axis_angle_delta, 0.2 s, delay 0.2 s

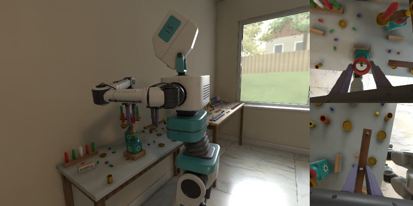R 355 -185 172, 0 0 -100, -98 21 0, 23. L 405 46 245, 0 0 -100, 5 -100 0, 53. Base. Camera -227 881 528, 47 -87 -16, -88 -47 -4

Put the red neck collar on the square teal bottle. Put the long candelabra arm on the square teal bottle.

right position: 0.0 0.0 0.0; gripper: 0.0
left position: -0.6 0.0 -5.9; rotation: -0.11 0.99 0.11 0.3; gripper: 4.3
base: 0.0 0.0 0.0
